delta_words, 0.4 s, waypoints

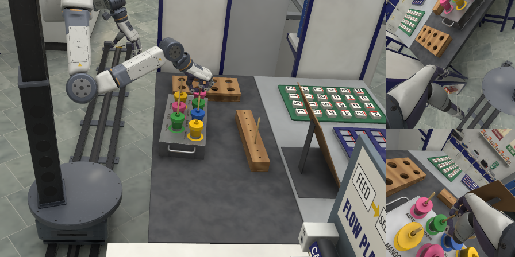R 85 797 1379, 9 100 2, 97 -9 22, 2, tips 17 34 106, 19 57 108, 7 45 63, -10 43 56, -22 42 51. L -245 823 1744, -28 96 10, -91 -29 28, 96, tips 15 12 123, 21 -106 124, 4 -106 125, -13 -107 122, -28 -104 102. Base. Camera 953, 4 57 82, 100 -7 0

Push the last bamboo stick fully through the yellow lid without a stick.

R up 5 open 6t500497500i499506499m499499510r500498506l500497507 L left 1 B500500500
